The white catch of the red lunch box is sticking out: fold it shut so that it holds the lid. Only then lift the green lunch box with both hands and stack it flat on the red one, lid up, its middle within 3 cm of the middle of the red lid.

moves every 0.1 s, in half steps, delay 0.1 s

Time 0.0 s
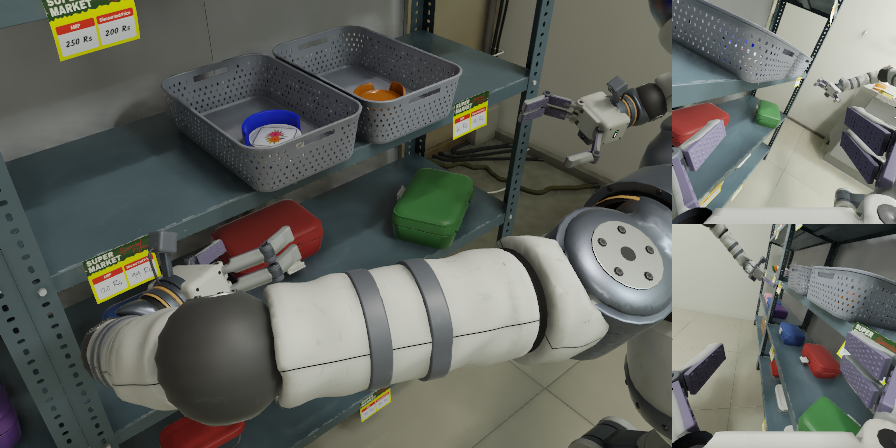C537 R585632485408507461461473588120e672581472 L470626406553507584579460454120e478581320

hold
R500504500 L500504500
R500512500e500510500 L500512500e498508501
R500520500e502520501 L500520500e498518501
R500528500e502528501 L500530500e499528498
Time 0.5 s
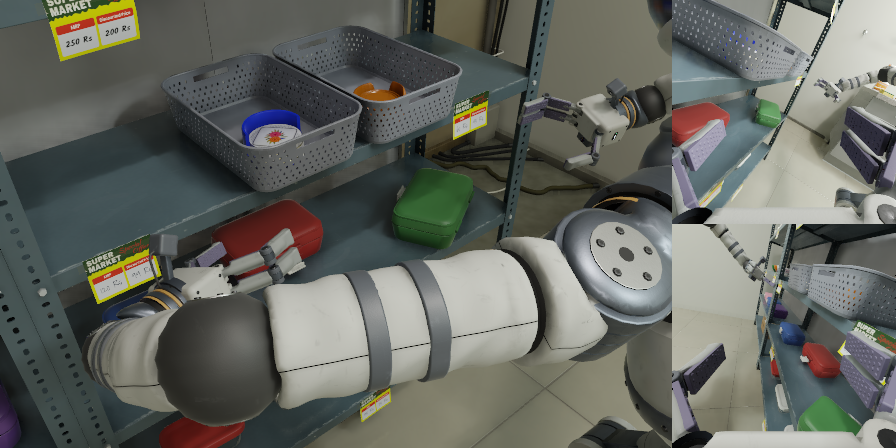C537 R585634485408507461461474588120e671582473 L470627406553507584579460454120e478582320

R500534500e501534502 L500534500499500498500e498532501
R500542500e497536505 L500542500e497534505
R500544500498500499500e495536505 L500544500500500500500e495534505
R500538500e501536502 L500538500e498534501
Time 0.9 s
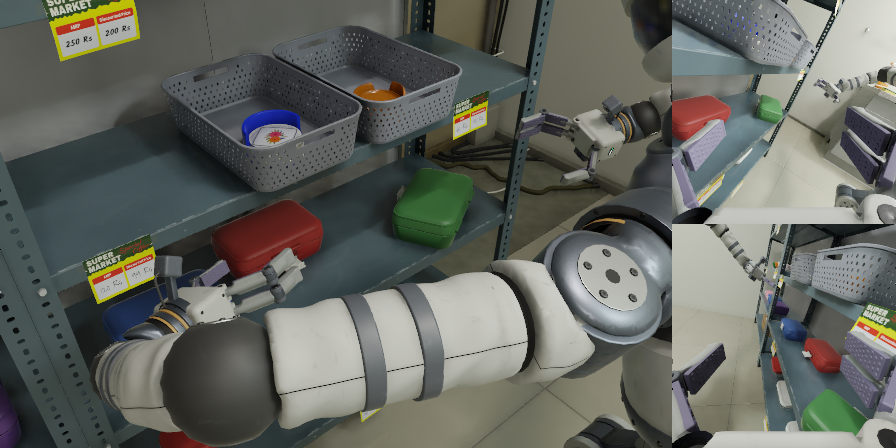C537 R585642485408507461461474588120e671589473 L470636406553507584579459454120e478588321

R500534500500500500500e502534501 L500532500e498532501
R500532500e501532502 L500532500e498530501
R500530500e502530501 L500530500e499530498
R500530500e502530501 L500530500e499530498
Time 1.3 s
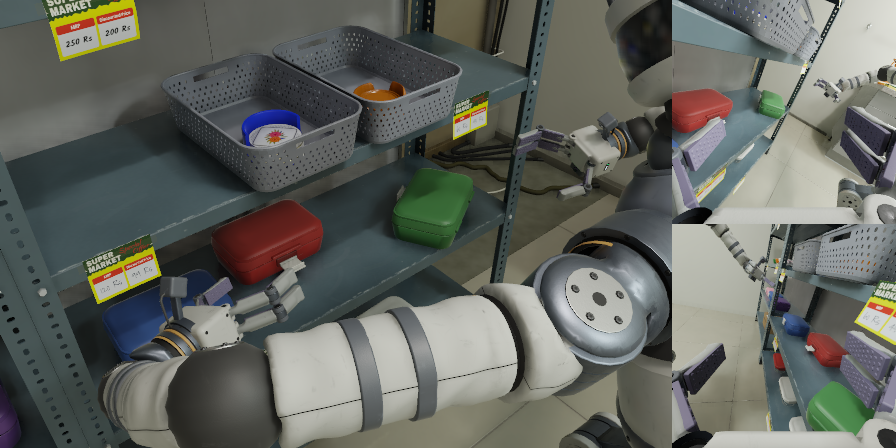C537 R585650485408507461460474588120e671597474 L470643406553507584579459454120e477595321

R500534500e501534502 L500534500e498532499
R501534502e501534502 L498536501e498534501
R500532500e501532502 L500534500e498532499
R500532500e501530502 L500530500e499530498
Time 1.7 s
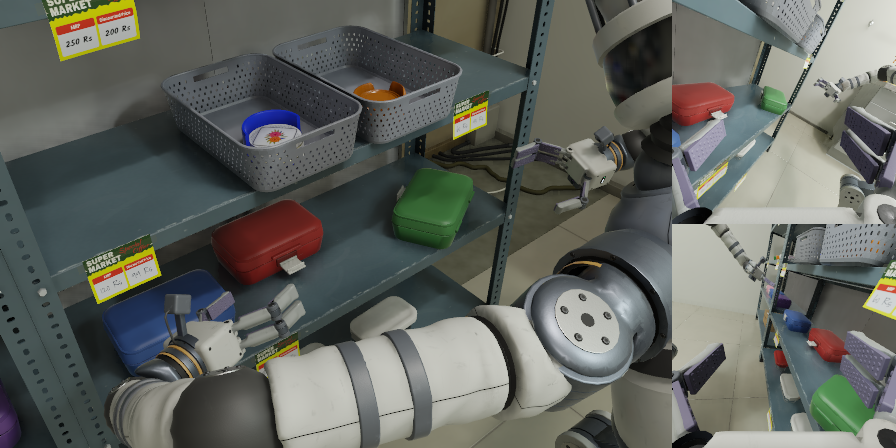C537 R585657485408507461460474588120e671603474 L470651406553507584579459454120e477602321

R500532500e501530502 L500530500e498530499
R500530500e502532501 L500530500e498530499
R500534500e502534501 L500536500e498534499
R500538500e502538501 L498538501e498538499
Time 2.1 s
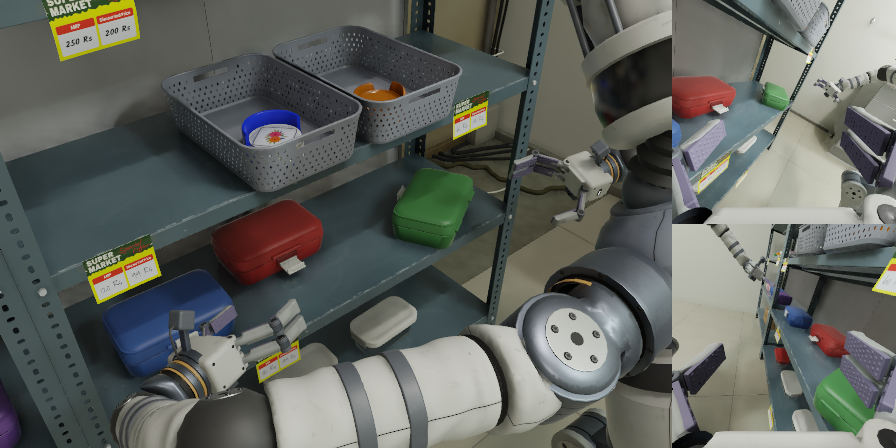C537 R585664485408507461461474588120e671610474 L470657406553507584579459454120e476609321

R500536500e504540501 L498536501e499540496
R500536500e504540501 L500536500e499538496
R500534500e504538501 L500534500e498538494
R500538500e502542501 L500538500e499540496
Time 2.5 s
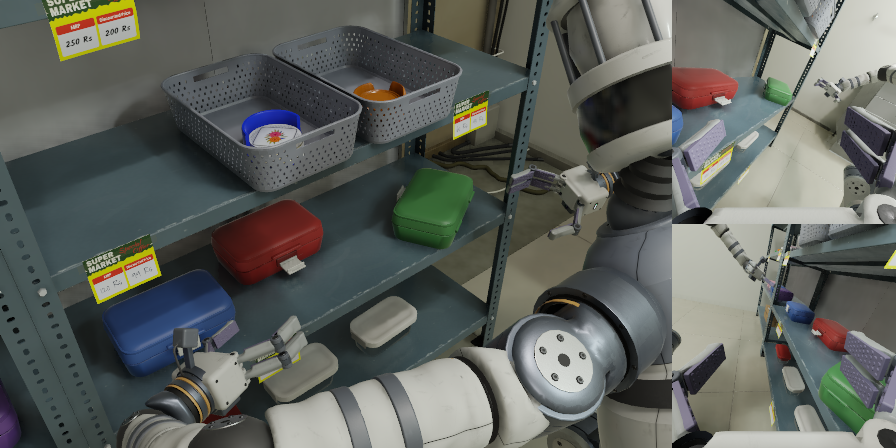C537 R585672485408507461461474588120e672618475 L470665406553507584579459454120e476617321

R500538500e504540501 L500536500e499540496
R501534502e504538501 L500534500e500538494
R501532502e506538500 L500534500e500540494
R500534500e508542498 L500536500e501546489
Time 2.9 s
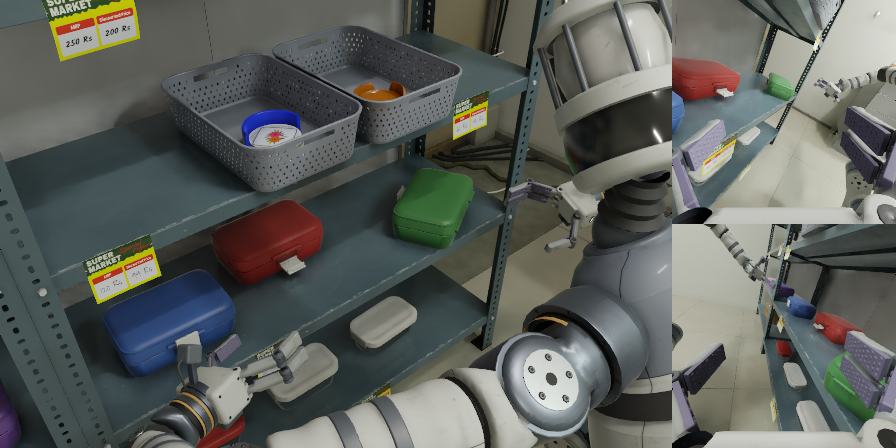C537 R585679486408507461461474588120e673627475 L470673406553507584579459454120e476625319

R498536501e509546496 L501534502e505552486
R500534500e510544497 L501532502e503552487
R500536500e508544498 L500536500e503552487
R500538500e511552495 L499540498e505560486
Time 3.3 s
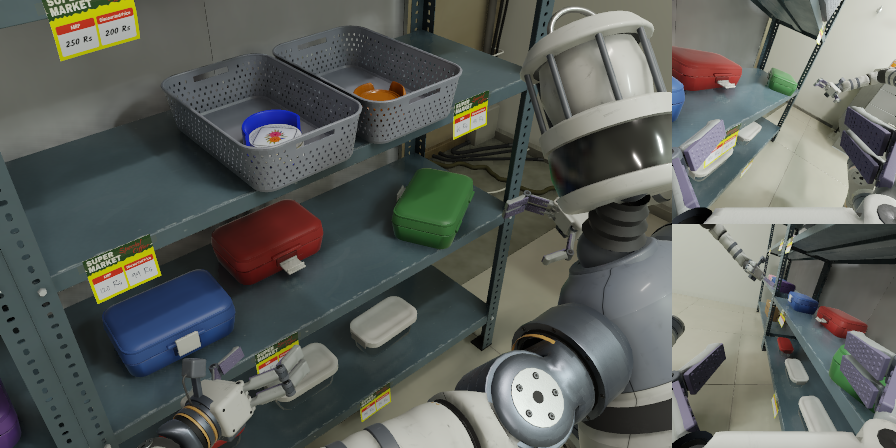C537 R585687486408507461461474588120e675636474 L470680407553507584579459454120e476636317

R500538500e513558493 L500538500e508564483
R500538500e514560490 L500536500e509564485
R499538498e514562490 L499536498e507562488
R500536500e513562488 L499536498e508560490
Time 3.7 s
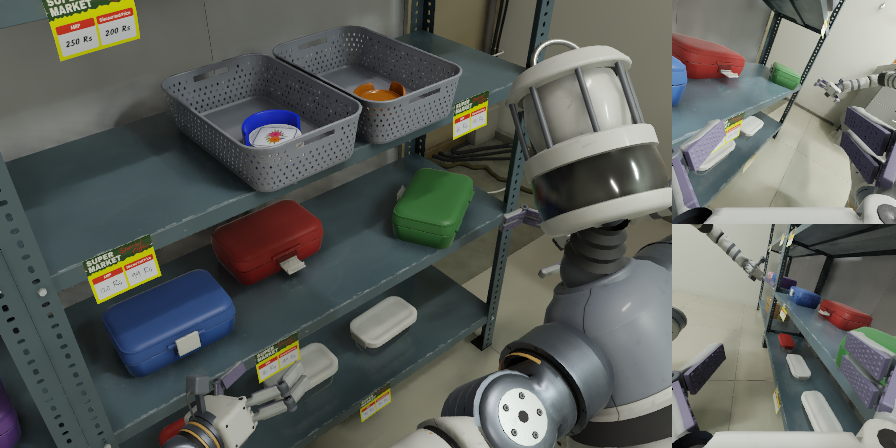C537 R585695486408507461461474588120e677648473 L470689407553507584579459454120e478649314

R500532500501500502500e515562486 L500532500e508556490
R502526499e516562481 L500524500e510554489
R502516499e511542487 L500516500e506536492
R500506500 L500506500502500501500
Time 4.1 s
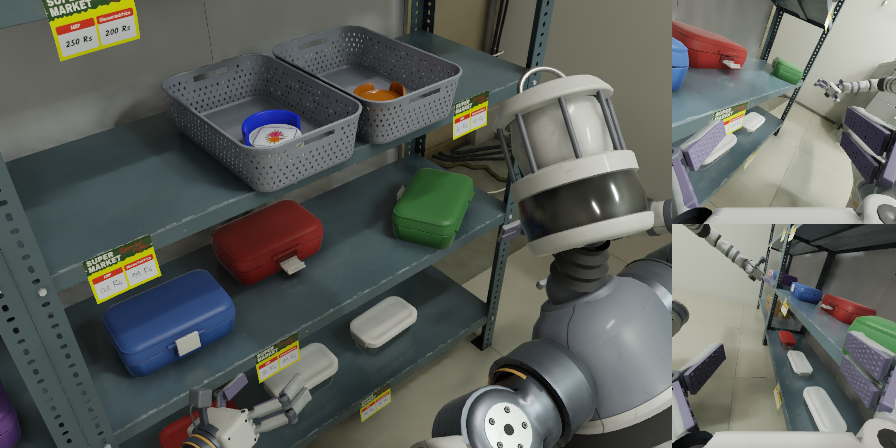C537 R585702485408507461461474588120e680661469 L470695406553507585579459454120e479662311

hold
hold
hold
R458492488512500499486 L498490542501492498460
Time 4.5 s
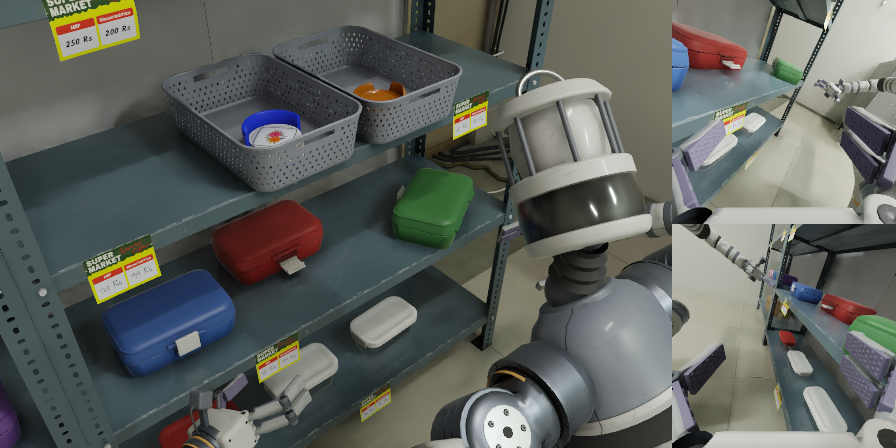C537 R585702485408507461461474588120e681663469 L470695406553507585579460454120e480663311

R411484478524500498500e470474535 L497478585505482495460
R393482472528500497500 L496476604504478493460
R393482472528500497500 L496474604504478493500
R394482474528502497500 L496474604505478495500
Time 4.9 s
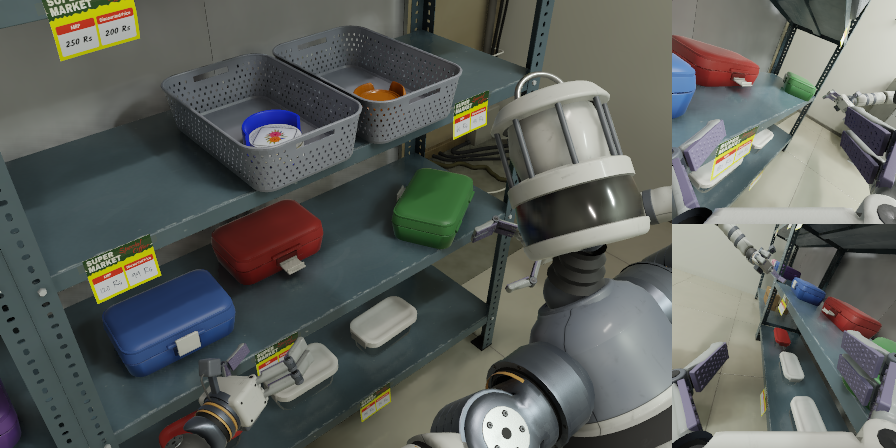C537 R567699481409514462460461583107e674658476 L470691424543503590582458462120e475659318

R394482474528502497500 L496474604507476494460
R393482472530502496500 L495474607507476494460
R394482474530504496500 L494476605505476495460
R395482478528506495500 L492478605501478498460
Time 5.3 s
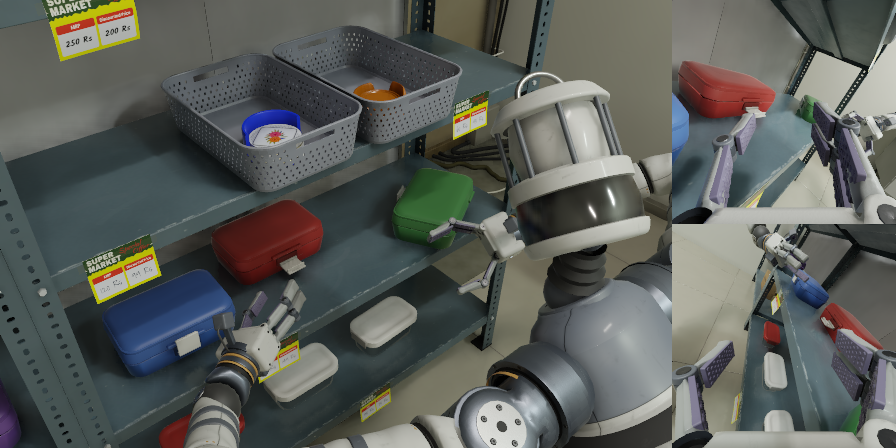C537 R544695476409524466459445573106e658650487 L469685446529497596586456473053e468654332

R394482480527510493500e417508530 L488478606498478501460e488528563
R393484485527514491500 L485478607495478503500e489538563
R393482493525520491500 L480482605491478506500e493526568
R400488497522524488500 L477484603488480511500e496514580
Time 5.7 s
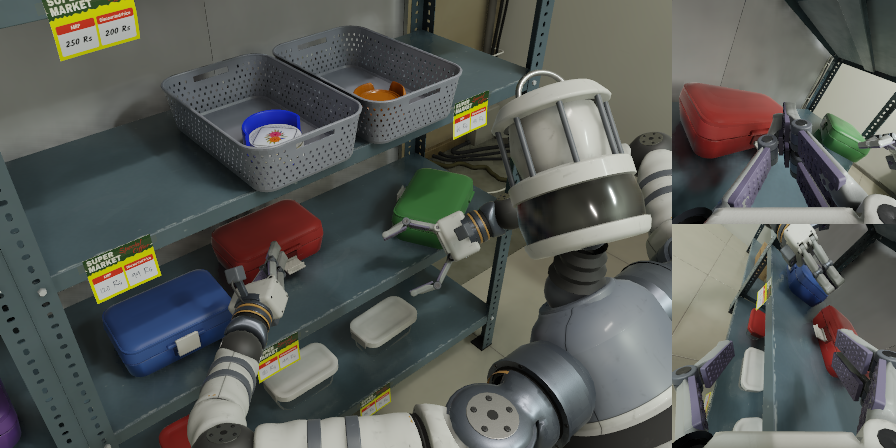C537 R521691472409536479459435564106e639648493 L467680470514499599589457487000e465657347

R410490503519530487500 L471488596484482517500e501510576
R421494508517532485500 L468494585480484520500e505496575
R433498513513534486500 L469498572478488520500e510466578
R445500519511536485500e414472473 L467498564475492521500
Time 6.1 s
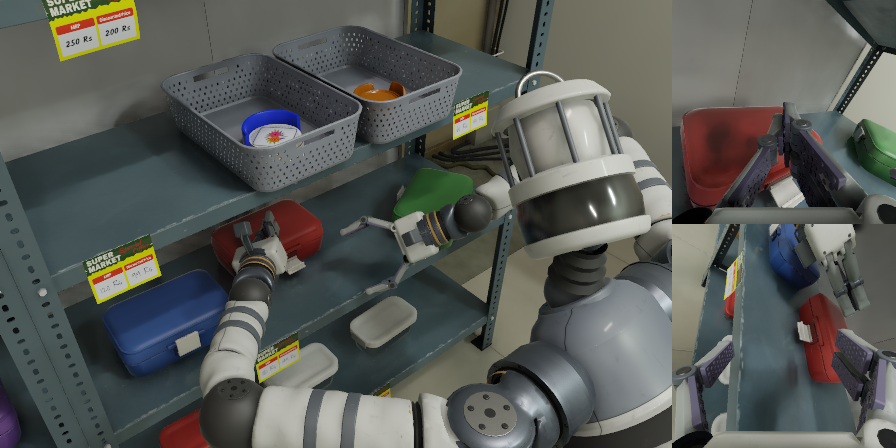C537 R505690473411546499464431563106e616639492 L462679487503510599594466500000e465658364

R452500523509536485500e425486474 L463500555473492522500
R456502522509536485500e427498474 L462502551473492524500
R460504523509534485500e426508472 L462502551475492523500
R460504521509534485500e432510470 L461502549473492524500
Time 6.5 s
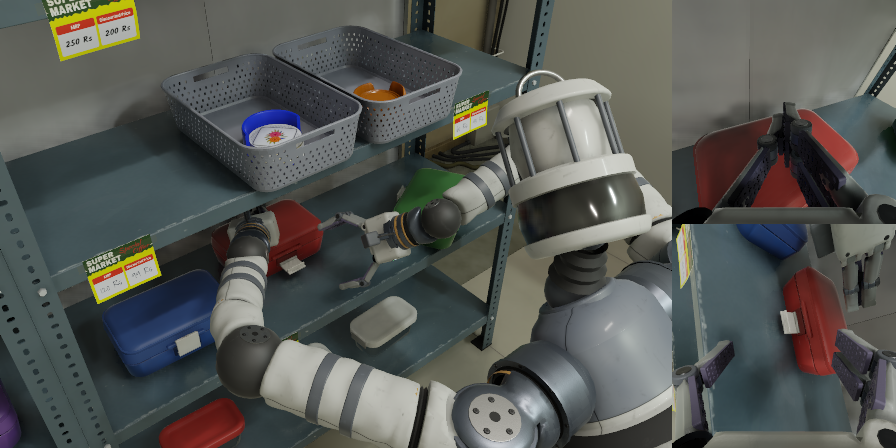C537 R493690478421555527474431567106e599635487 L456679501495530595598485510000e469650379

R460504521507536486500 L463502549473492524500
R462504520507536486500 L464502551474492525500
R466500519509532487500 L469500547477492523500
R478502512506520492500 L481500530485494514500
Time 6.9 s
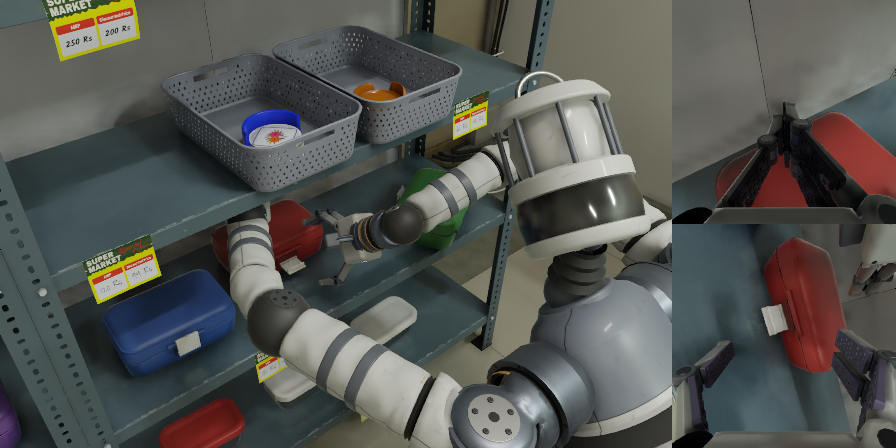C537 R485691483437561547483430569106e584636479 L449679511484546587599505515000e477650394

hold
hold
L498500501
R497500503 L499502502
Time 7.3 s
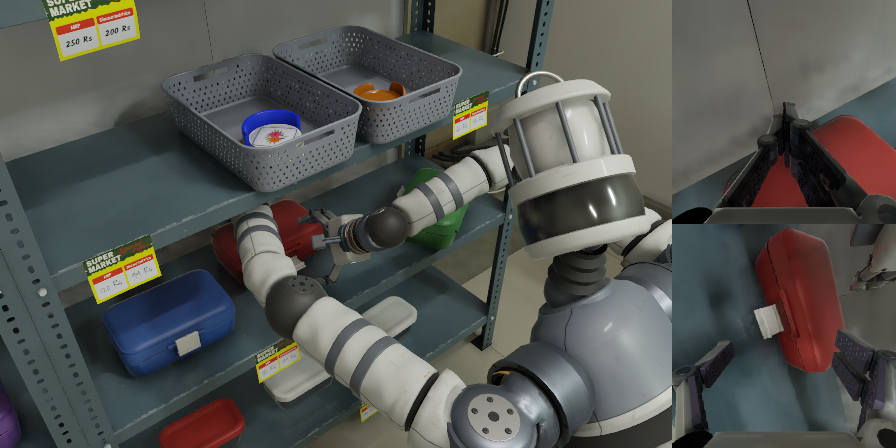C537 R483692484441562552486429569106e578637474 L447679514481549585598509517000e482650402

R490506511 L496504507
R482516519 L493508512
R479520524500502500500 L494510516
R477518524 L494512516
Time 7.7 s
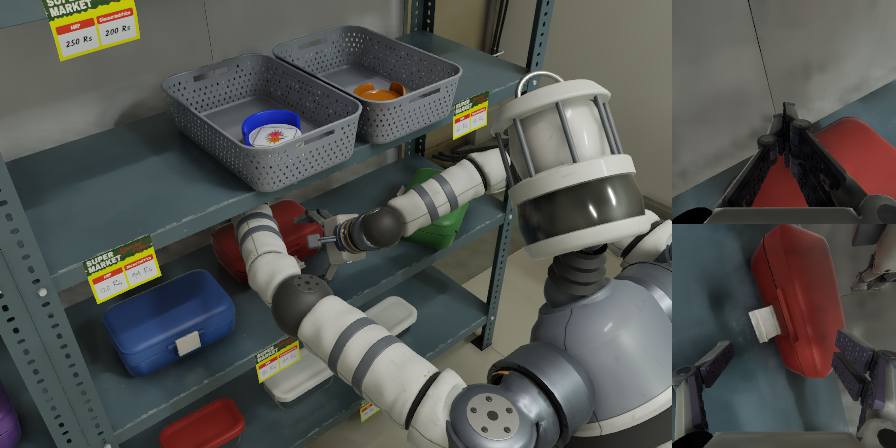C537 R480694487442562552486429569106e577638474 L446680516480549585598509517000e484652404

R479510522 L496518509
R481504523 L499524504
R481500523 L498522501
R483498521 L500520500
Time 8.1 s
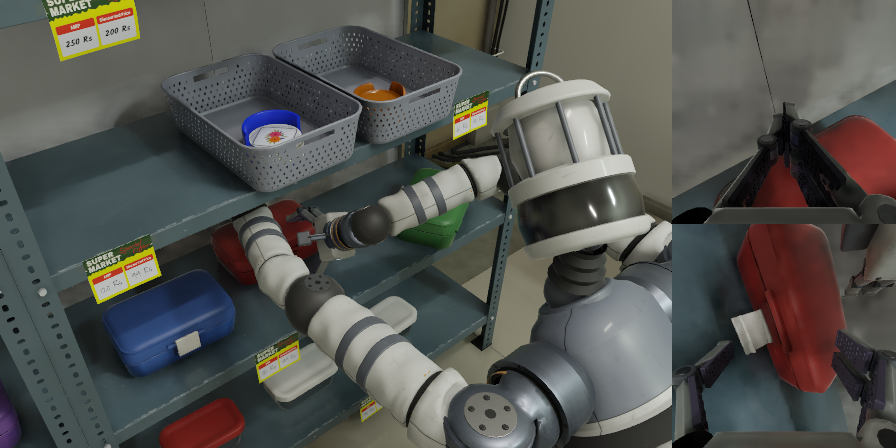C537 R476696492442562553486429569106e574642473 L446684517481549585598509517000e488656408

R490486511 L499516498
R497474505
R497468505 L500510500
R494470508 L500510500
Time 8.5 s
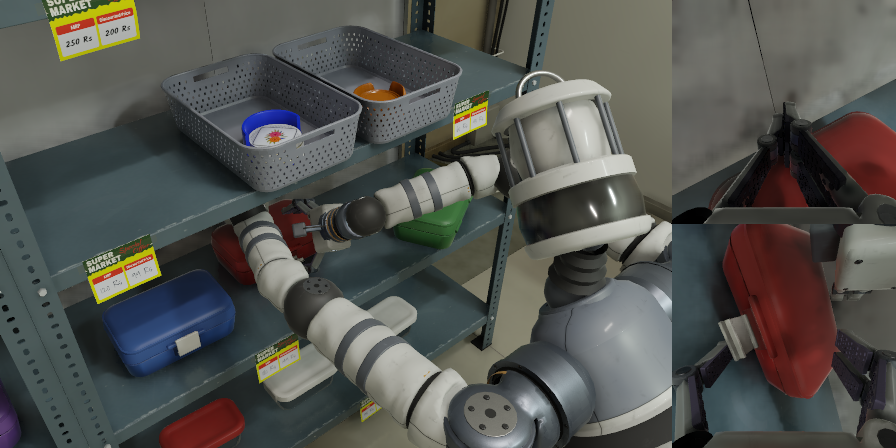C537 R474692494442562552486429569106e573642472 L445686517480548585598509517000e488657408

R490472511
R489478513 L502510499
R488484516 L503512497
R486490516 L506514492
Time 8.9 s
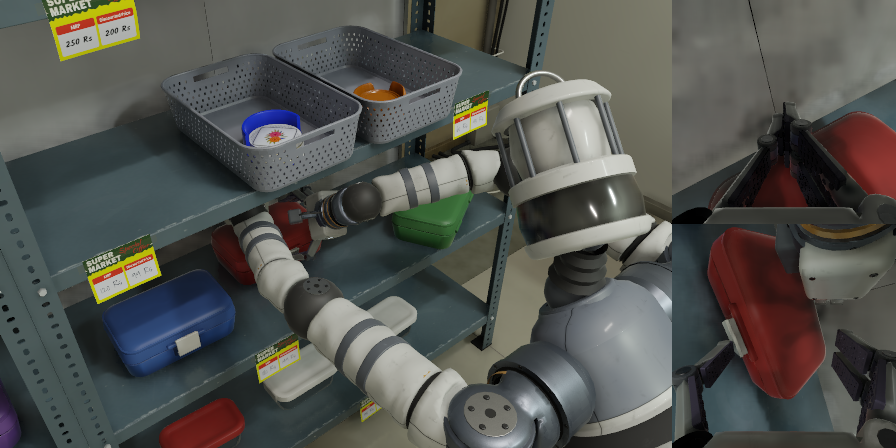C537 R472686496442562552486429569106e573641471 L445686517480548585598509518000e488657408

R484494519 L508516490
R485494522 L512520489
R489496521 L512522491
hold
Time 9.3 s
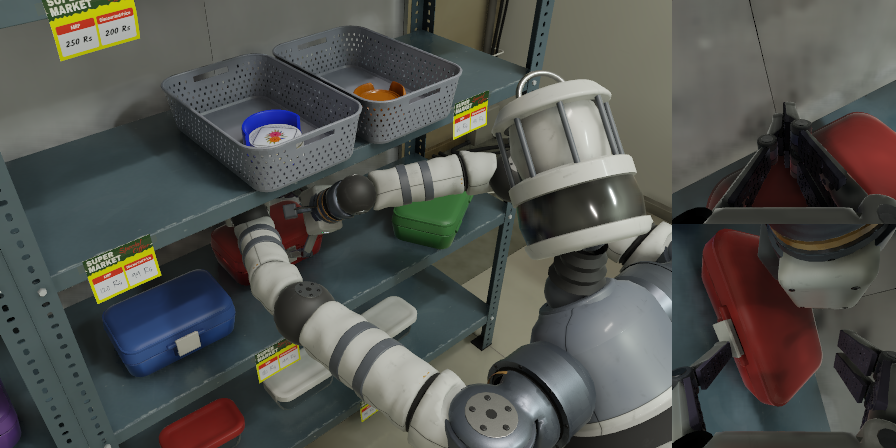C537 R470686497442564550483430570110e571642469 L446686516479546586598510519000e484656405

hold
R509496496505506505460 L507496494493502496540
R527494478506508507460 L507470496492502494540
R551490481499510513460 L522452498499504490540
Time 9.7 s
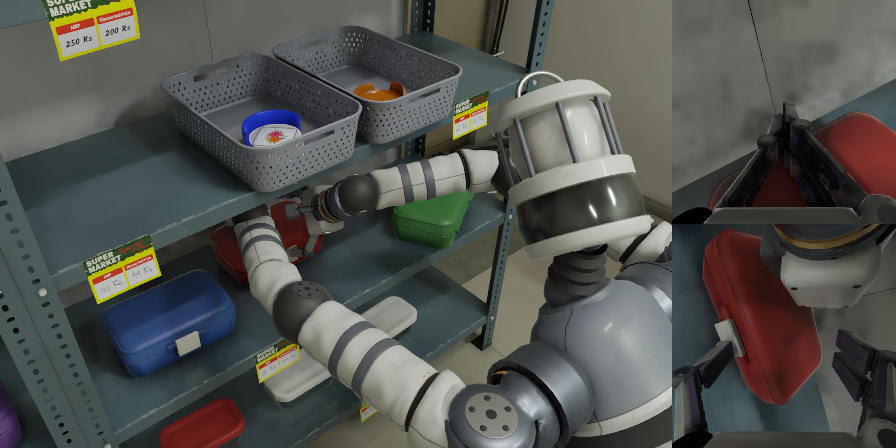C537 R471685497442564550484430570107e572641470 L446686516479547586598510518000e484655404

R573484495492514517460 L542454502508504483540
R590480514487520520460e583490563 L558466501512504476540
R598478526485522522460e591506565 L568472499515504471540
R599478532484522525460e594516560 L572476498515506469531
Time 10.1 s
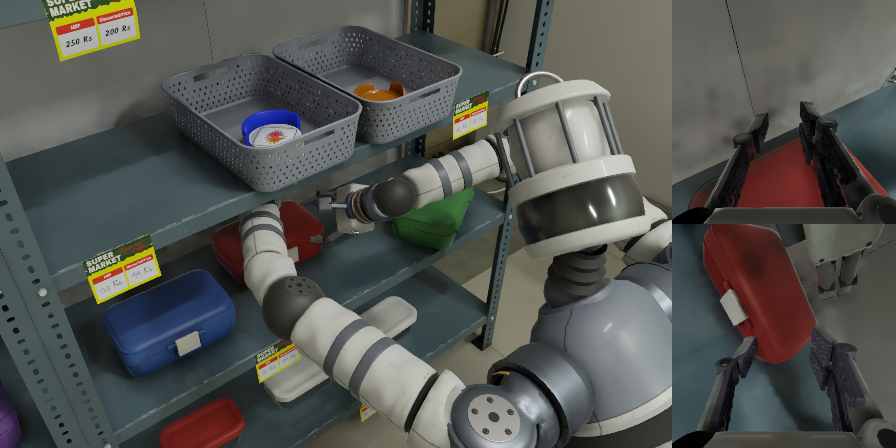C537 R488681496440559554502433574057e585635479 L456676516488545589599495516049e481649401

R602478533484524525460e599520553 L574476499515506471500
R604482533484526525474e598520543 L579484500515508471500
R604486533483526523500 L582490504513508472500
R601494531483528521500 L580502504509510473500
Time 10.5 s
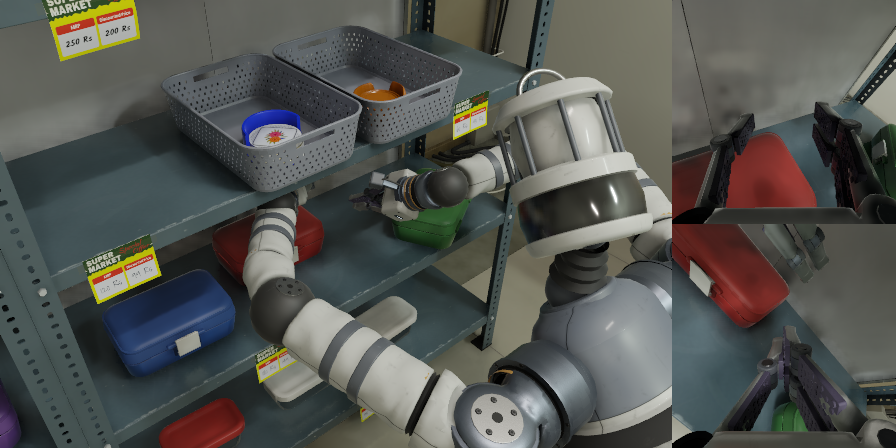C537 R510676502438553558527444579000e606639490 L472672516501536593596473510067e478645395

R601498531485530521500 L587506508507512473500
R601506530486530518500 L587512510506512474500
R601510530486530518500 L590520512502514477500
R600516528486532516500 L592528513501516479500
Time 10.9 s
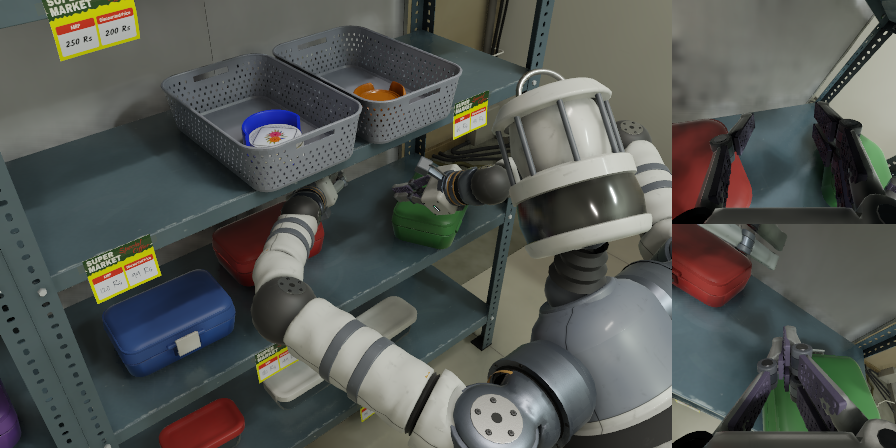C537 R531676508443551565550459576000e625642494 L490674518514530594589454501067e479646396

R598520526485534514500 L591534516501518481500
R600524526485534514500 L593538517499518480500
R600524526485534514500 L591538517499518480500
R597524524485534514500 L591538516499516480500
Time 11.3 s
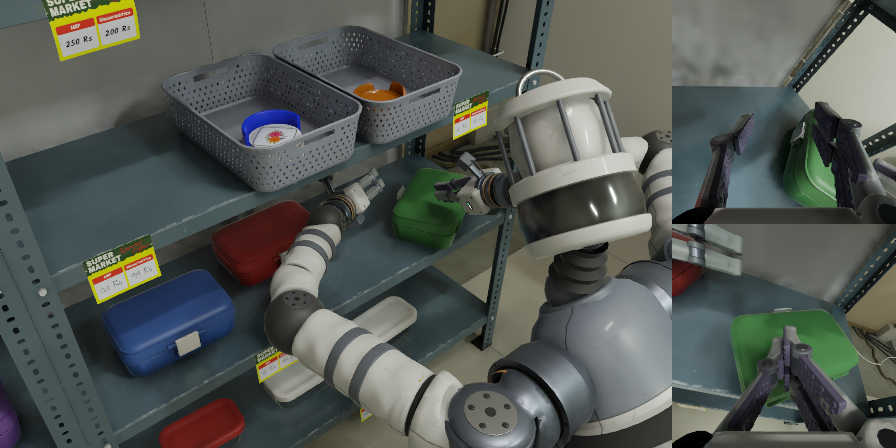C537 R552680514453551572571473566000e642647492 L510681521530528591581442491067e481656401

R590524522487532514500 L585538515499516482500
R559516513492520508500 L556522508
L519508503501504496500
R504502501
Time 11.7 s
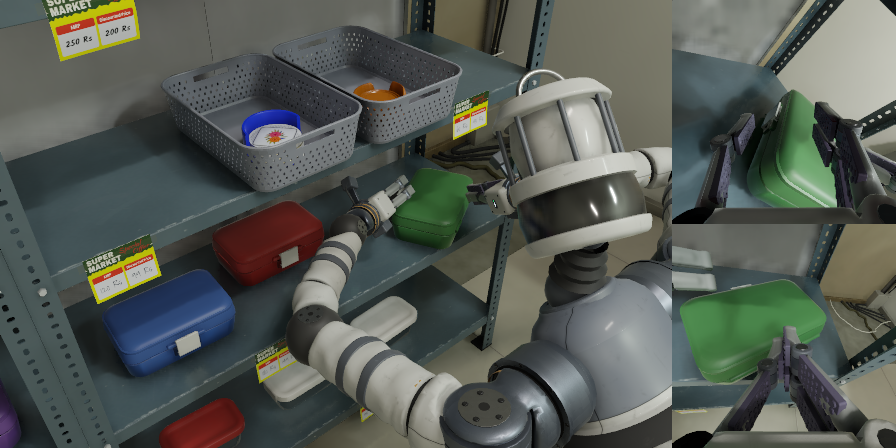C537 R567684517461553575582484554000e655651488 L524687523541525588573434485067e488669406

L498502501
hold
hold
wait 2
R509526510500502500500 L515504525
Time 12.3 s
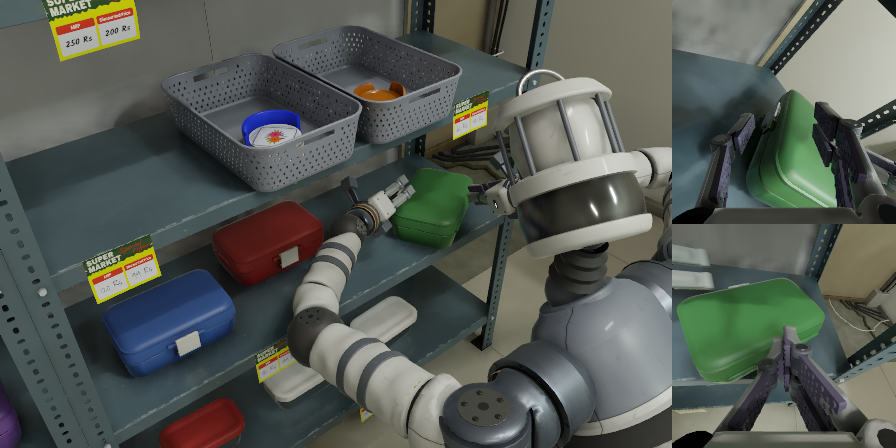C537 R568684517462554575583484554000e655651488 L524687523542524588573433484067e488670406

R518554520 L530510550
R521566525500502500500 L538516560
R516560523 L537514554500500500500
R502538516 L533510531
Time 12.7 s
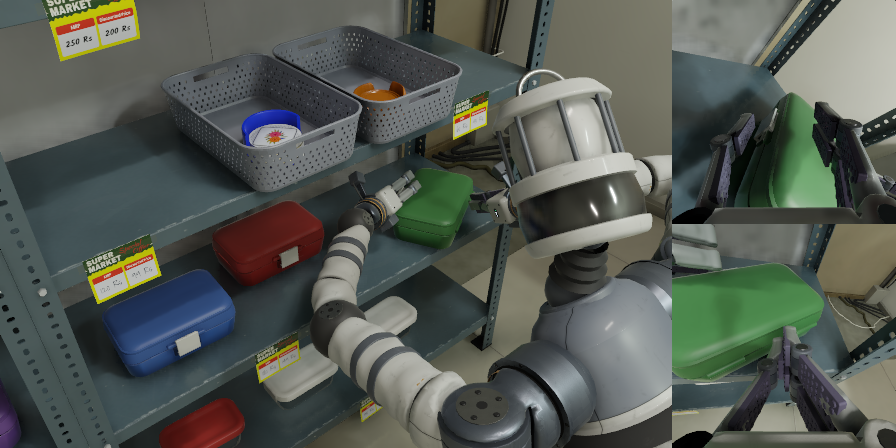C537 R570693521463554576584484553000e658654487 L529689532542524588573433484067e498673414

R486514510 L527504507
R477500506 L521500494
R479500507 L523500492
R483500505 L527500493
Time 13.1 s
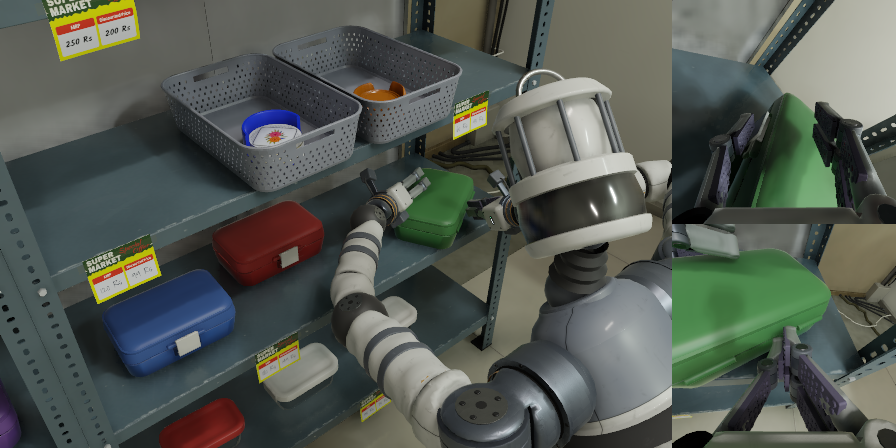C537 R569698524464554576584483552000e656656488 L534690535541524588573434484068e504673417

R484500502
hold
hold
R477486500 L517486494
